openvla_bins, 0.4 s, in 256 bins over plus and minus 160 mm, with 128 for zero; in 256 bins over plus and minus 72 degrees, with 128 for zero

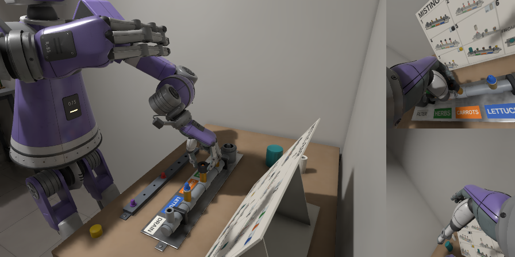R -99 -137 405, 52 -15 84, 83 -13 -54, 96, tips 15 -12 123, 21 106 124, 4 106 125, -13 107 122. L 31 108 731, 5 92 40, -98 -3 19, 25, tips 14 -25 124, 24 -65 125, 6 -64 125, -10 -42 56. Base. Camera 1356, -4 -91 -42

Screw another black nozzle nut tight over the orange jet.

128 128 128 128 128 128 255 128 128 128 128 128 128 128 128 128 128 128 128 128 135 131 128 128 128 26 128 128 128 128 128 128 128 128 128 128 128 128 128 128 128
